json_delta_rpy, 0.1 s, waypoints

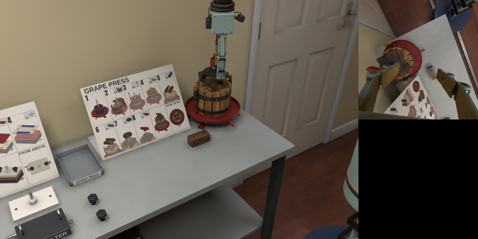R 640 297 1058, 1 -1 -100, -84 55 -1, 120. Base. Camera -413 1122 1680, 72 -43 -55, -52 -85 -2

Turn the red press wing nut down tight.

{"arm": {"position": {"x": 37.3, "y": 34.2, "z": -1.5}, "rotation": {"roll": 1.0, "pitch": 0.6, "yaw": 0.7}}, "base": {"forward": -0.1, "left": 0.0, "turn_left": 0.0}}
